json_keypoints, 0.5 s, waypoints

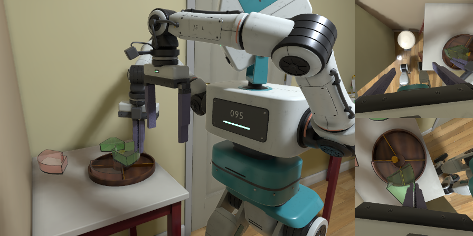R 331 -270 123, 4 -3 -100, -74 67 -5, 5. L 370 -48 261, 0 0 -100, 0 -100 0, 128. Base. Camera 724 454 471, -59 -76 -28, -79 61 0
{"right": {"points": [326.8, -266.0, 242.8, 340.3, -278.3, 123.5, 322.1, -261.8, 122.3]}, "left": {"points": [369.8, -48.4, 381.3, 369.7, -122.4, 261.3, 369.7, 25.6, 261.3]}, "base": [0.0, 0.0, 0.000]}

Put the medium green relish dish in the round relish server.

{"right": {"points": [312.5, -268.1, 242.3, 319.3, -283.2, 123.1, 310.5, -265.3, 122.0]}, "left": {"points": [369.5, -48.3, 381.5, 369.4, -122.3, 261.4, 369.5, 25.7, 261.5]}}
